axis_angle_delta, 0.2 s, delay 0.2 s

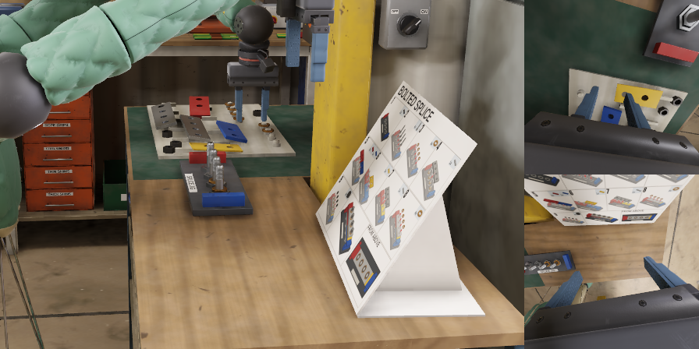R 605 -712 332, 0 0 -100, 0 -100 0, 110. L 695 -99 98, 0 0 -100, -99 12 0, 46. Camera 164 -1978 581, 27 91 -30, 96 -28 3

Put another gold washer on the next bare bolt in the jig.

right position: 0.0 0.0 0.0; rotation: -0.76 0.64 -0.14 0.1
left position: 5.3 9.2 -0.4; rotation: 0.97 -0.20 0.15 0.3
